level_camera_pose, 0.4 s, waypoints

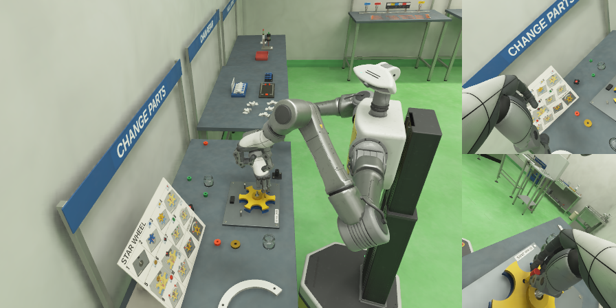R 105 973 1141, 3 100 -6, 22 -6 -97, 4, tips 17 40 134, 26 63 136, 7 56 134, -11 47 60. L 39 596 799, 0 100 0, 94 0 -34, 33, tips 14 -17 124, 16 -84 126, 6 -47 80, -11 -44 71. Base. Camera 1070, -3 56 83, 100 5 0
R526743535503600494522494403004t500500500i500500500m500500500r500500500 L510649450500600500594500466033t500500500i500500500m500500500r500500500 B500500500

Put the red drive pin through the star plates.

R526745535504600493522492403000t499507498i498492498m500501500 L510649450500600500594500466032t501500500m500500499r500500499
